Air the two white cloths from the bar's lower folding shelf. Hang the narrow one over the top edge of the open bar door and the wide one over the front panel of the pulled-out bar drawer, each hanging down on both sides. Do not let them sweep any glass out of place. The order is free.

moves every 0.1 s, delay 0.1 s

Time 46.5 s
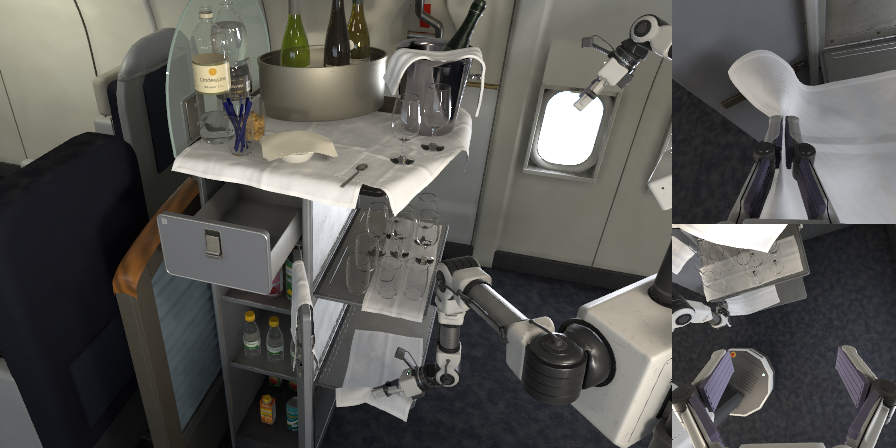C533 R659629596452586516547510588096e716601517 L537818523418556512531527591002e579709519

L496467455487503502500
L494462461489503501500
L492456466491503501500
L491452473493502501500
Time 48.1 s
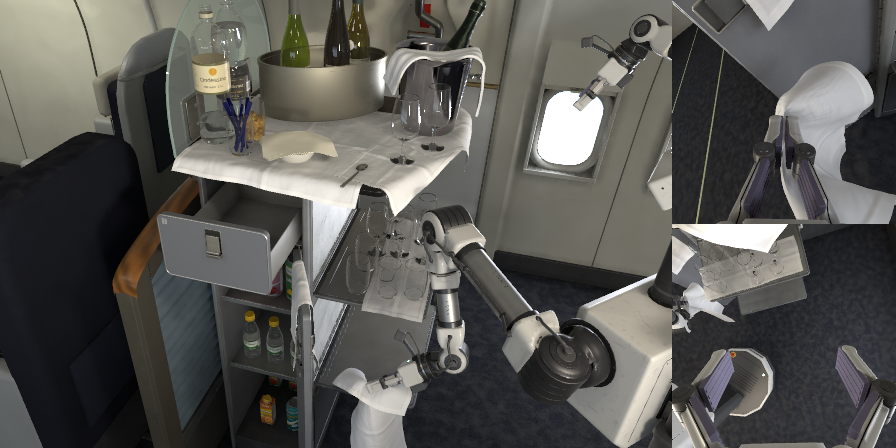C533 R659629596452586516547510588096e716601517 L530775492416553504535550580002e567672515

R500492498e498494503 L500492499e501493500
R500487499e498488503 L501488499e501488501
R501483499e499482503 L500484499e500484501
R501479499e499480503 L500479499e500480500
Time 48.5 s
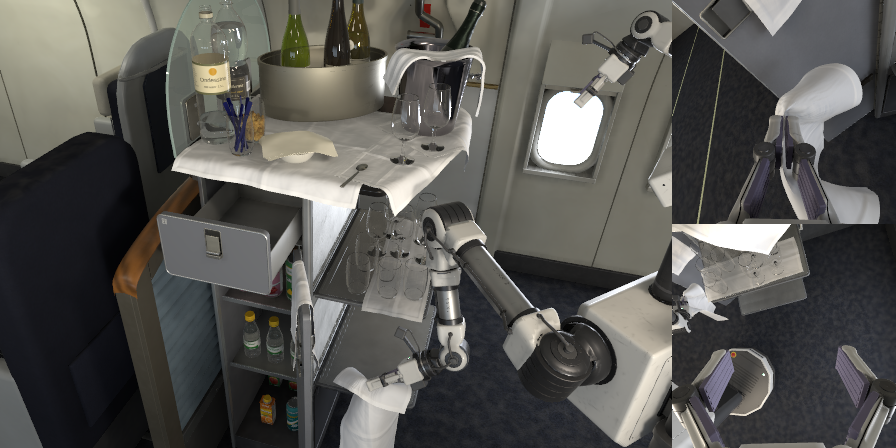C533 R659626596452586516547510588096e716599517 L530772492416553504535550580002e567669515

R500474498e498478503 L500475499e500475500
R500471498e496479503 L500472499e502471499
R500474498e497480503 L500474499e501474499
R500477499e498480503 L500477499e501477500
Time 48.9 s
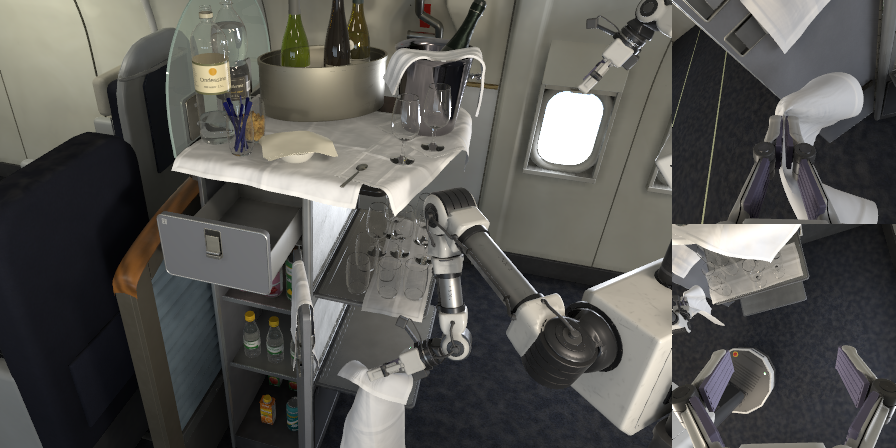C533 R659617596452586516547510588096e716590517 L530763492416554504535550580002e567660515

R500479499e498479503 L500479500e501479500
R500478499e499479503 L500477500e501478500
R501479498e499479502 L500478499e500479500
R501478498e499479503 L500478499e500478500
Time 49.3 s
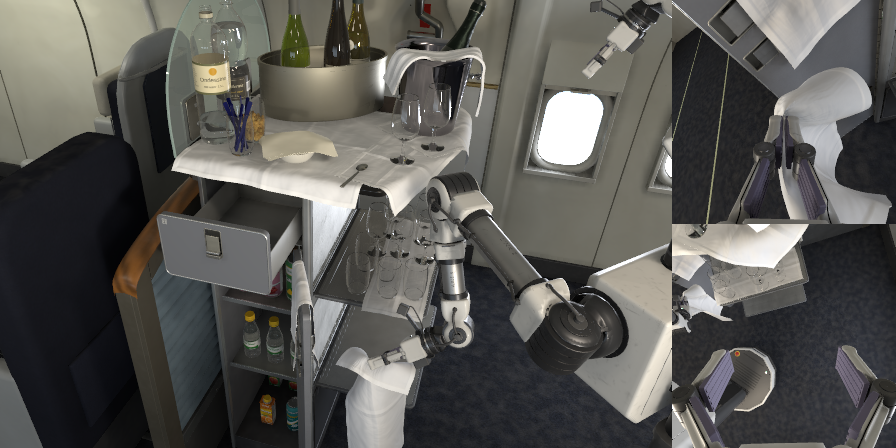C533 R659607596452586516547510588096e716581517 L530753492416553504535550580002e568650514

R500476498e498479503 L500477499e500477500
R500477499e498479503 L500477499e501478500
R500478499e498479503 L500479499e500479500
R501478499e498479503 L500478499e500479500
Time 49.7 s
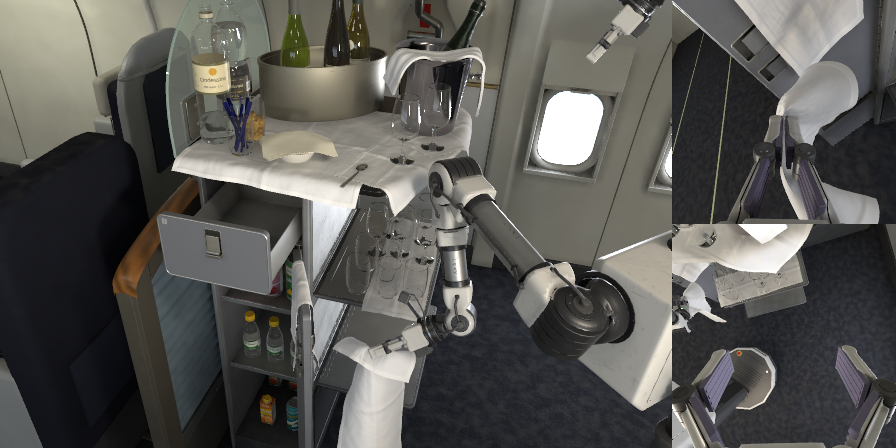C533 R659598596452586516547510588096e716572517 L530744492416553504535550580002e568641514

R500478498e498479503 L500478499e500478500
R500477498e498479503 L501477499e501478500
R500478498e498479503 L501478499e500479501
R501478499e498479503 L500478499e500479500
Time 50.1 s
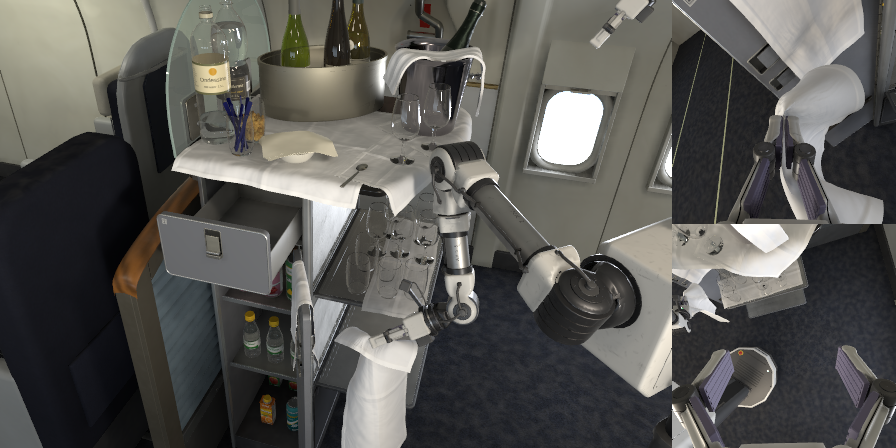C533 R659589596452586516547510588096e716563517 L530735492416553504535550580002e568632514

R501478499e498479503 L500479499e499479500
R500477498e498479503 L500478499e500478500
R500477498e498479503 L500477499e500478500
R500477498e498479503 L500477499e500477500
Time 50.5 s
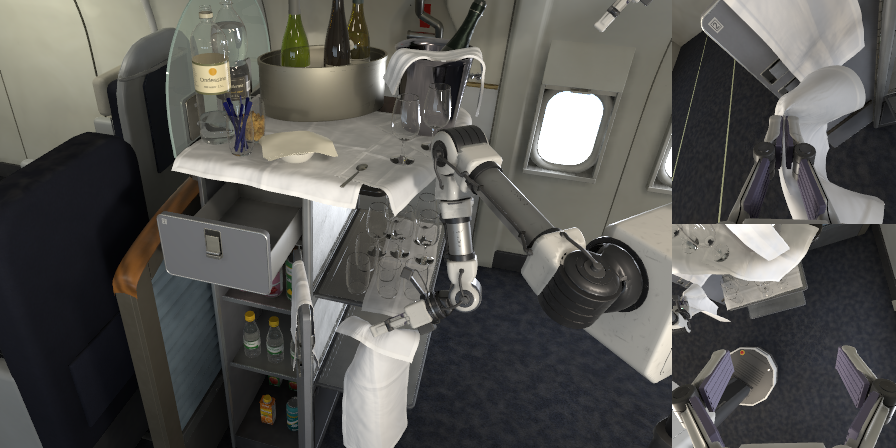C533 R659581596452586516547510588096e716554517 L530726492416554504535550580002e568623515

R500478498e498479503 L500478499e500478500
R500478498e498479503 L500479499e500479500
R501478499e498479503 L500478499e500479500
R501479499e499479503 L500479499e500480500
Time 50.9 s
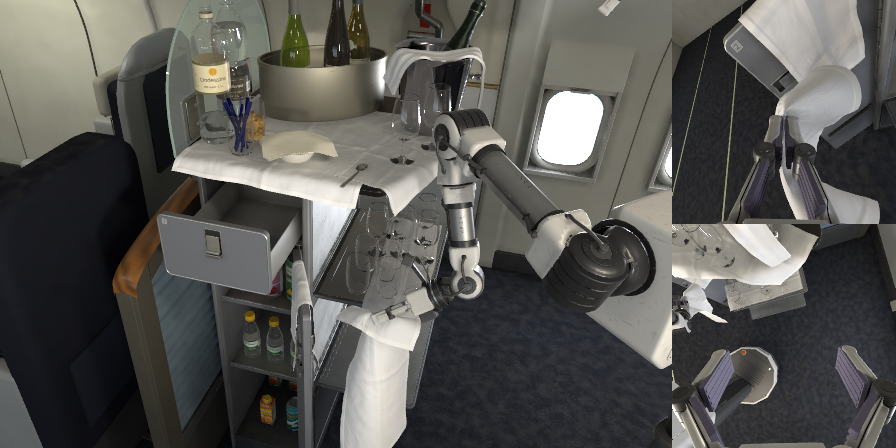C533 R659572596452586516547510588096e716545517 L530717492416553504535550580002e568614514

R501482498e499479502 L501482499e499483501
R500486498e499482502 L501487499e499488501
R500491498e499489502 L500492498
L500496498
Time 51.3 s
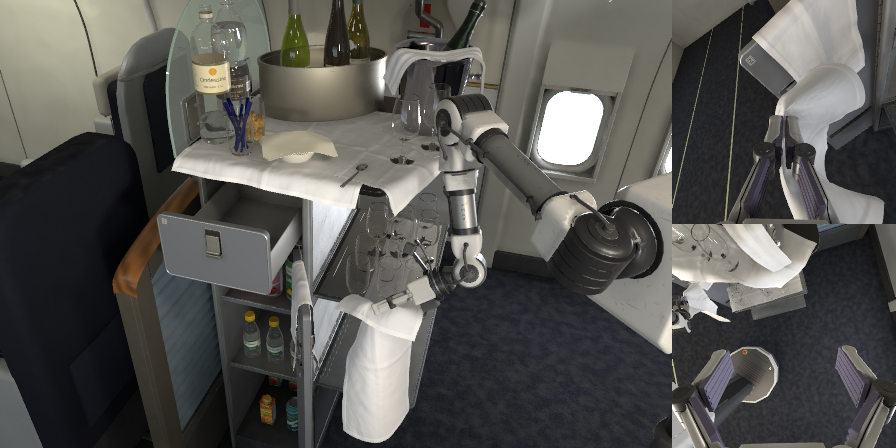C533 R659564596452586516547510588096e716537517 L530710492416553504535550580002e567607515

hold
hold
hold
hold
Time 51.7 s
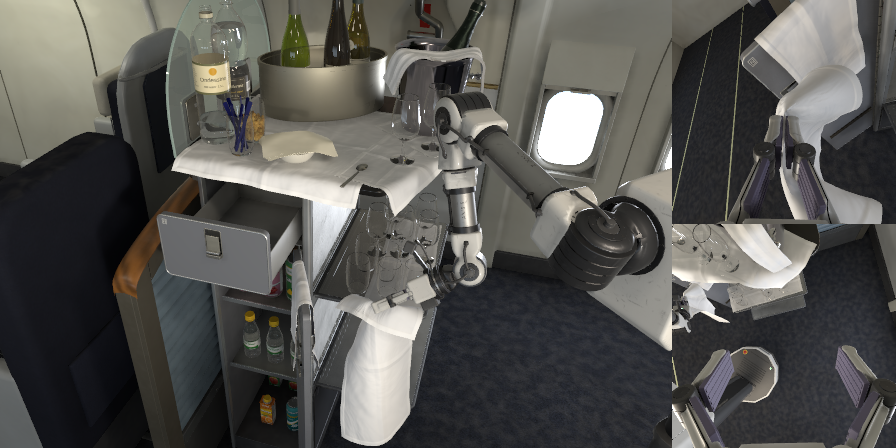C533 R659564596452586516547510588096e716536517 L530710492416553504535550580002e567607515

hold
hold
hold
hold
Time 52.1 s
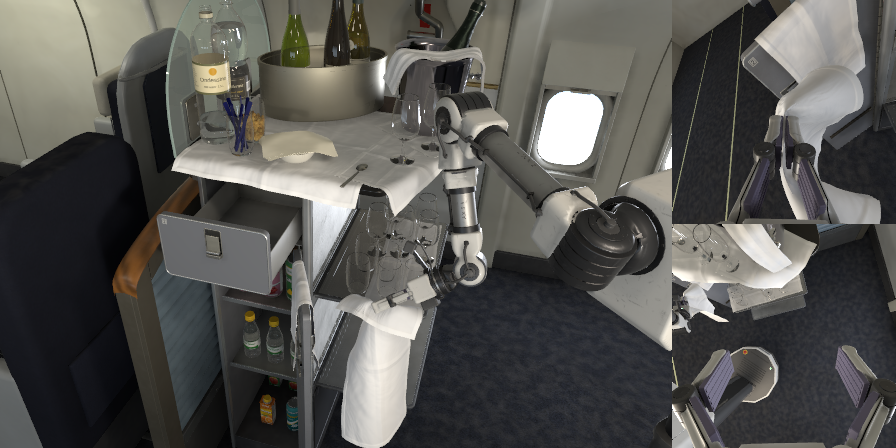C533 R659564596452586516547510588096e716536517 L530710492416553504535550580002e567607515

hold
hold
hold
hold
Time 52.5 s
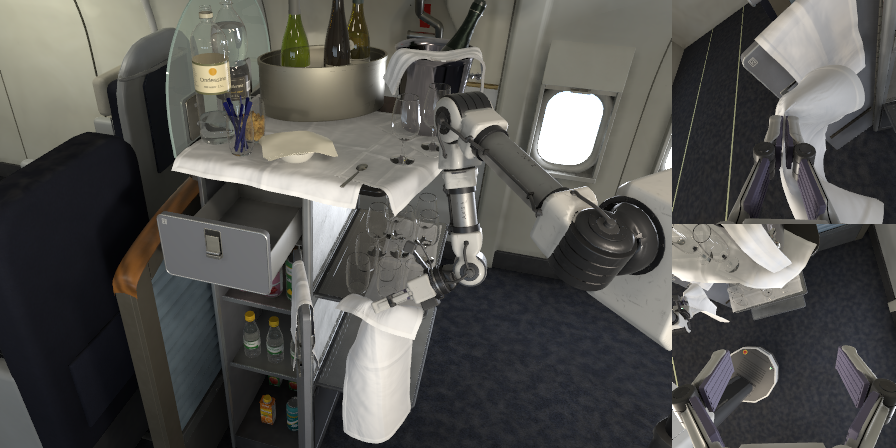C533 R659564596452586516547510588096e716536517 L530710492416553504535550580002e567607515

hold
hold
hold
hold
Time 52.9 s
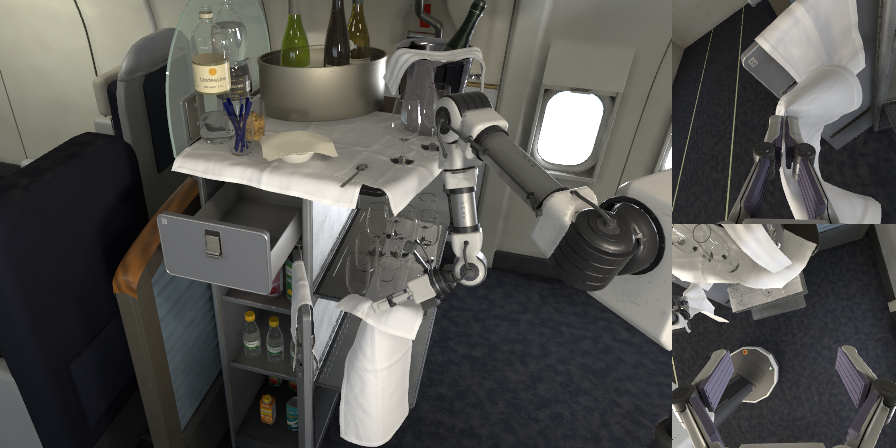C533 R659564596452586516547510588096e716536517 L530709492416553504535550580002e567607515

hold
hold
hold
hold
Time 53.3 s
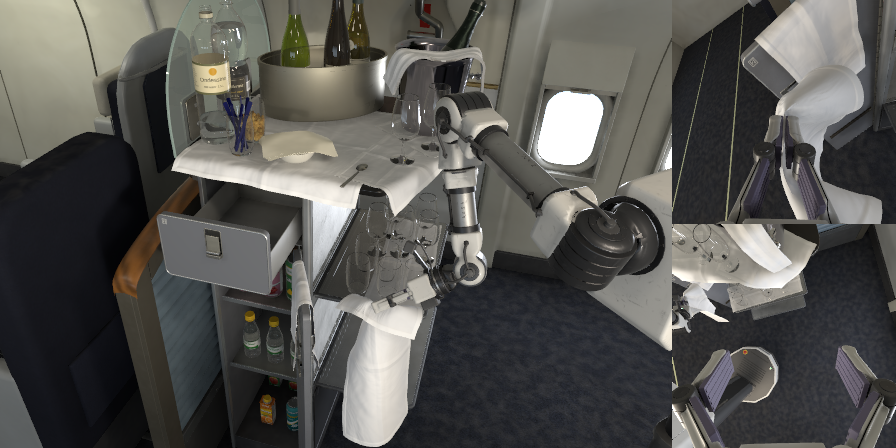C533 R659564596452586516547510588096e716536517 L530709492416553504535550580002e567607515

hold
hold
hold
hold
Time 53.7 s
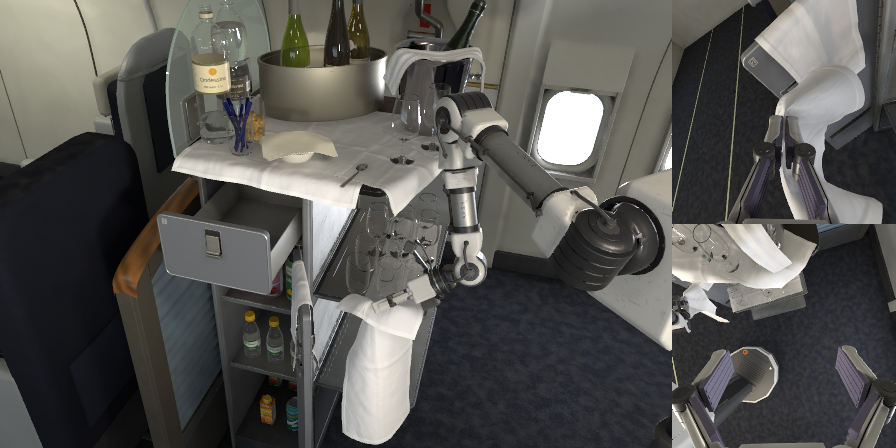C533 R659564596452586516547510588096e716536517 L530709492416553504535550580002e567607515

hold
L496489496500496499500
L492477493502493498500
L490464494504491496500
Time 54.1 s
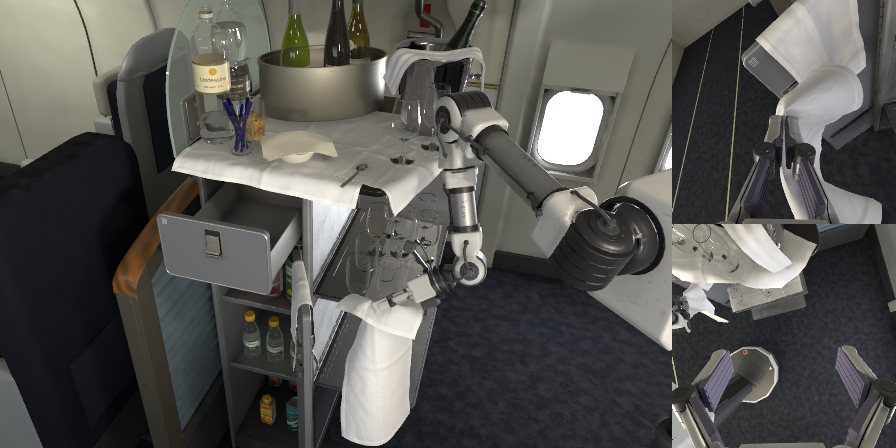C533 R659564596452586516547510588096e716536517 L529708492416554502534550580002e567605514

L490455497505492497500
L491448501504494498500
L492444504503496499500
L493442505502498500500
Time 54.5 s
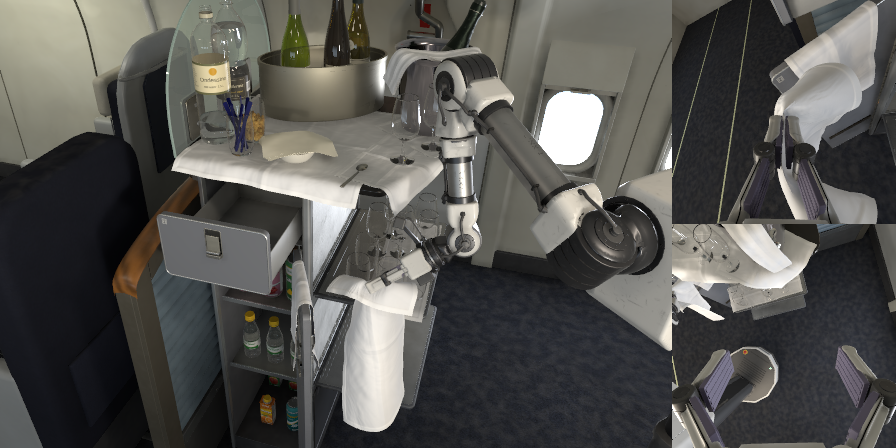C533 R659564596452586516547510588096e716536517 L526694491418557497528544586002e564582504

L493443504501500501500
L492443503500502503500
L491442502499502504500
L491443501497502505500
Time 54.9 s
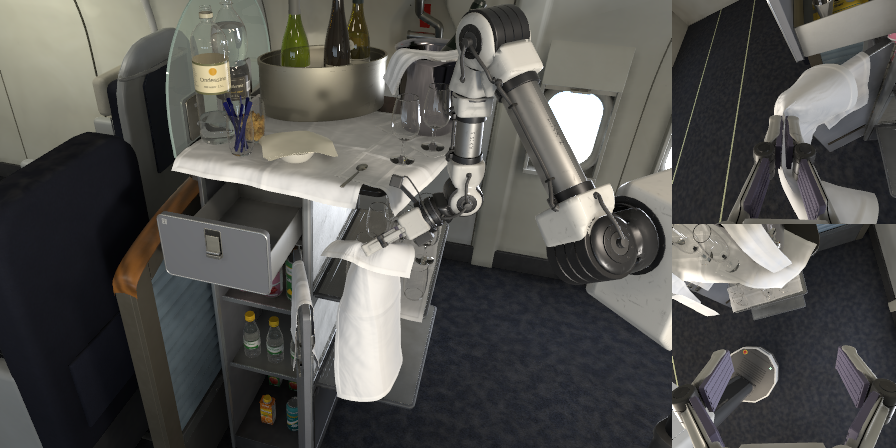C533 R659564596452586516547510588096e716536517 L522668493418558498527542587002e568558486

L490442502497502506500
L489442503496502507500
L487443504496501507500
L485444505495500507500
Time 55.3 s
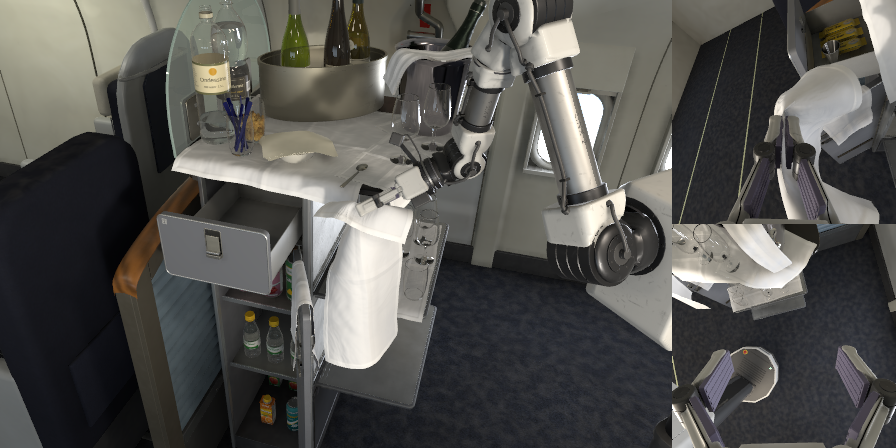C533 R659563596452586516547510588096e716536517 L518644494414552498526547584002e575543467

L484444507495500507500
L483445508494499506500
L482446510494498506500
L481447512494497506500
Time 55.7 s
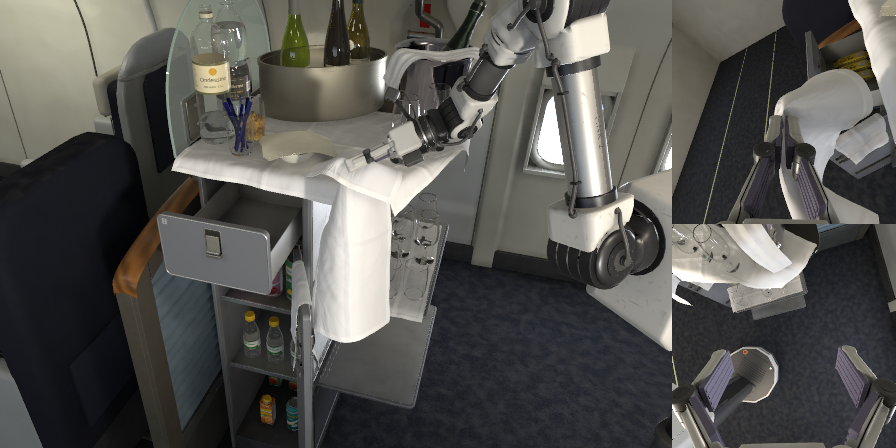C533 R659563596452586516547510588096e716536517 L512621498410544494522555581002e581537454

L480447513494497505500
L480448514496497504500
L480448514499497503500
L479448514503497501500
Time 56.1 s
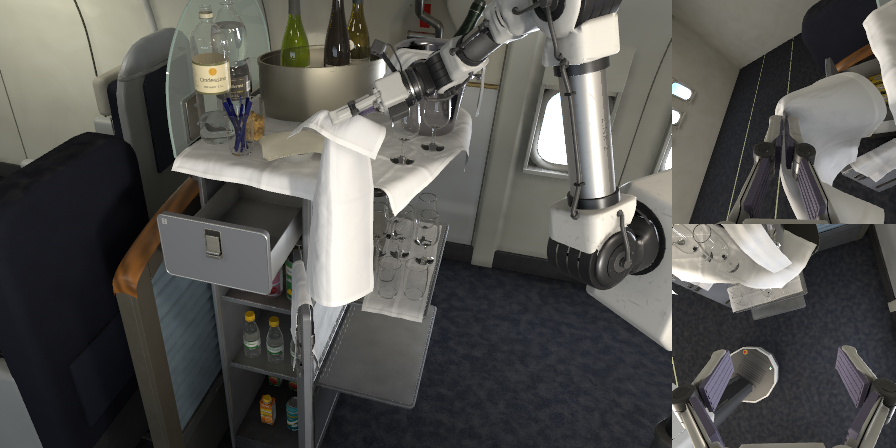C533 R659564596452586516547510588096e716536517 L504602502409539488516561577002e582536450

L478450513506498499500
L475454511511499497500
L472459509515501495500
L470468508517502494500
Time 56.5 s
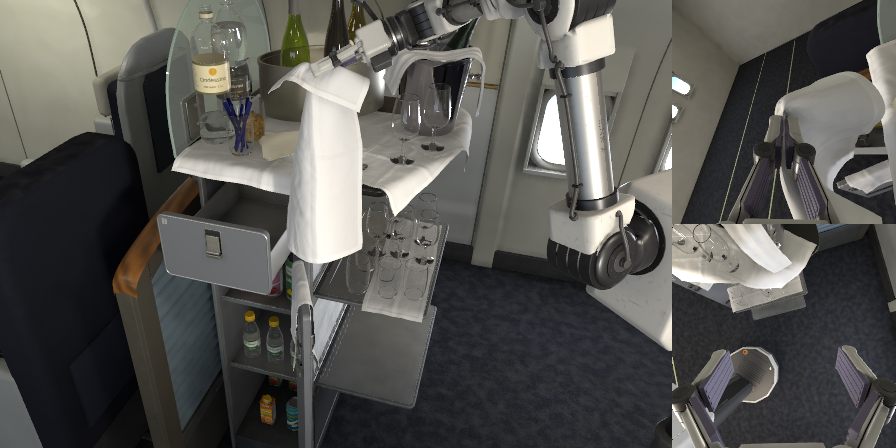C533 R659564596452586516547510588096e716536517 L494580509410542487514555583002e579536448

L469478508517503494500
L469487508517503495500
L469491509517503496500
L469494510516503496500
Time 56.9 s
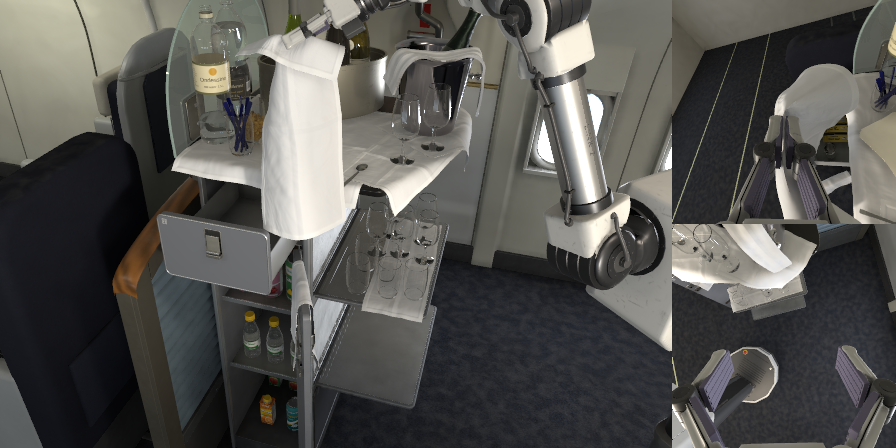C533 R659563596452586516547510588096e716536517 L482569513415552501521532592002e569539445

L468495511516503496500
L468496511516502498500
L468497511515501499500
L469497511514501500500
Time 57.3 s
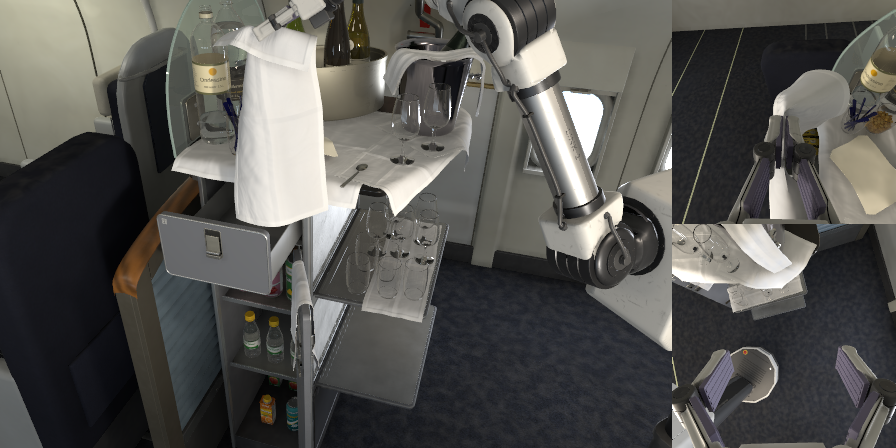C533 R659563596452586516547510588096e716536517 L468567518418555516525510596002e559543446

L469496512514501500500
L470496511514500501500
L471496511513500502500
L472496510512500503500
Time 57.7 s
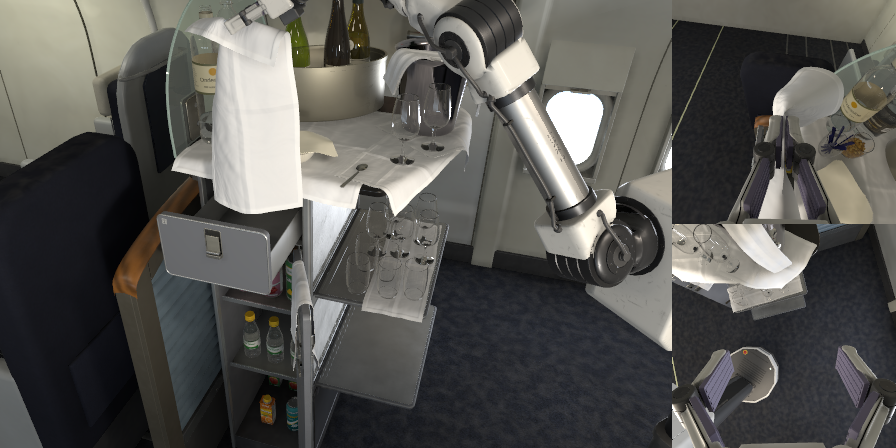C533 R659563596452586516547510588096e716536517 L455565523419553526526491596002e551550450

L474496510511500504500
L479497508510500504500
L484498506508500503500
L492499502505500502500
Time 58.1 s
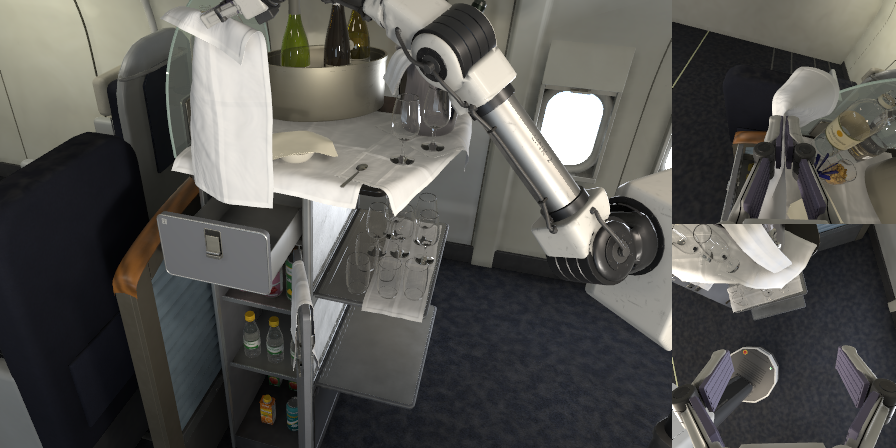C533 R659563596452586516547510588096e716536517 L445564527418546533526479594002e545556455

L499499500
hold
hold
hold
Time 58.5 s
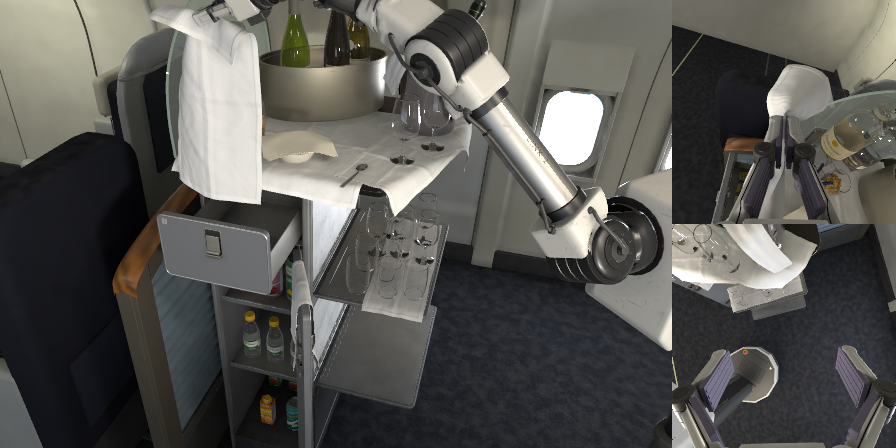C533 R659563596452586516547510588096e716536517 L441564528417542536527474593002e543557456

hold
hold
L503499500
L504499500
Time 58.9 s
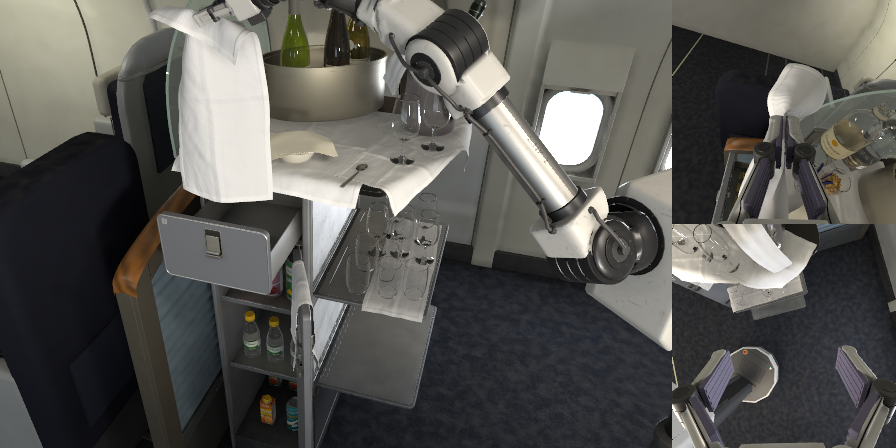C533 R659563596452586516547510588096e716536517 L441564528417542536527474593002e543557456

hold
hold
hold
hold
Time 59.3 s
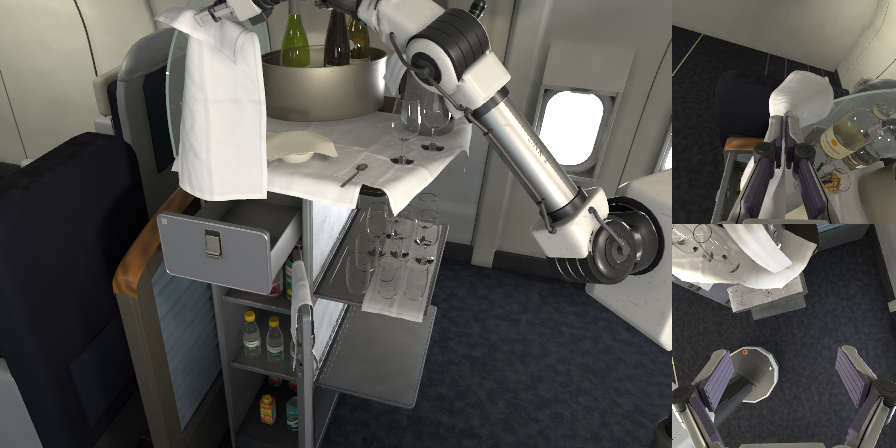C533 R659563596452586516547510588096e716536517 L442564528417542536527474593002e544557456

hold
hold
hold
hold
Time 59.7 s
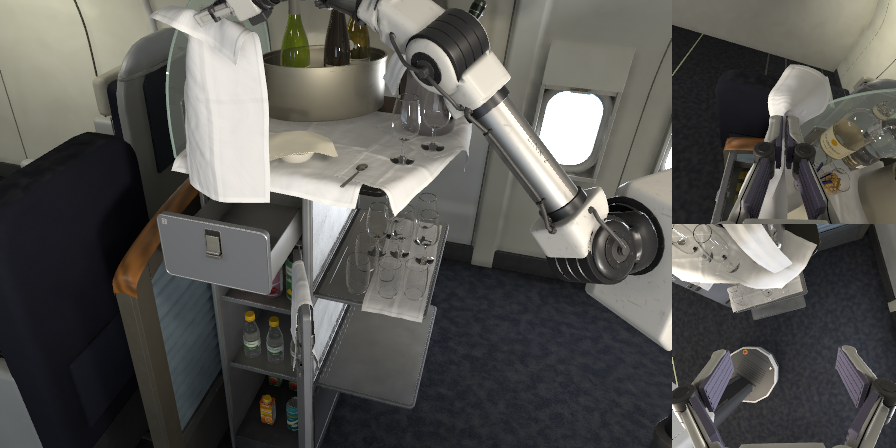C533 R659563596452586516547510588096e716536517 L441564528417542536527474593002e544557456

hold
hold
hold
hold
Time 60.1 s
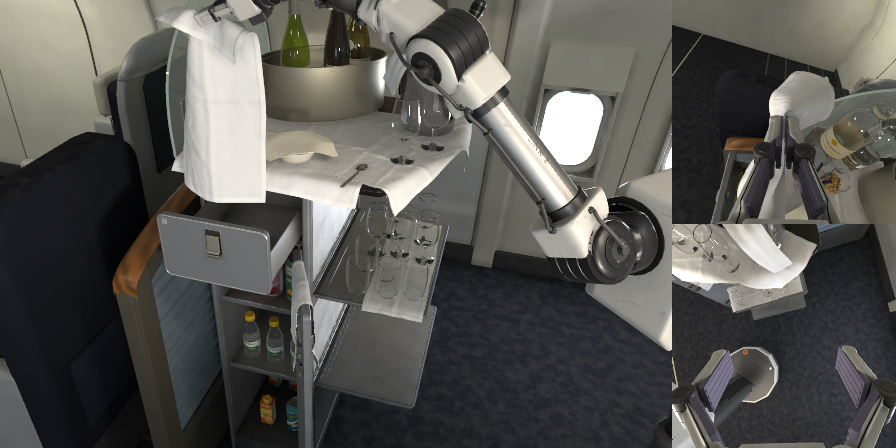C533 R659563596452586516547510588096e716536517 L441564528417542536527474593002e544557456

hold
hold
hold
hold
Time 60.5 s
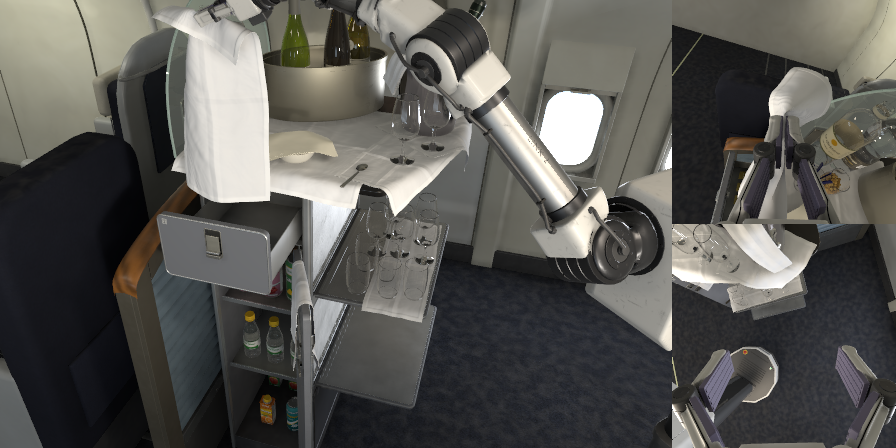C533 R659563596452586516547510588096e716536517 L441564528417542536527474593002e544557456

hold
hold
hold
hold
